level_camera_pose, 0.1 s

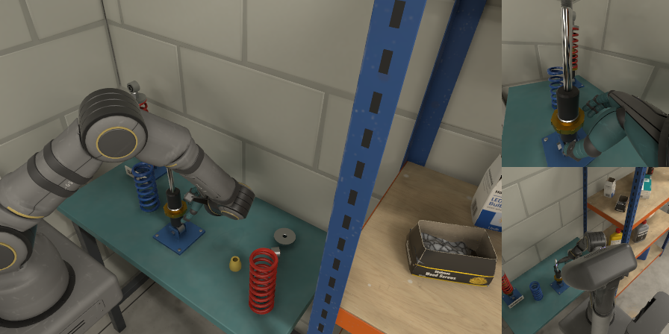R -152 677 684, -64 77 1, 1 -1 100, 59, tips 13 5 104, 19 78 105, 3 75 105. Base. Camera 785, 1 62 79, 100 -1 0
R462669421436577501501499600059t500500500i500500500m500500500 B500500500

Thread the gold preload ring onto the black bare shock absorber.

R462670427436577501501499600055t499499500i499495501m500498500
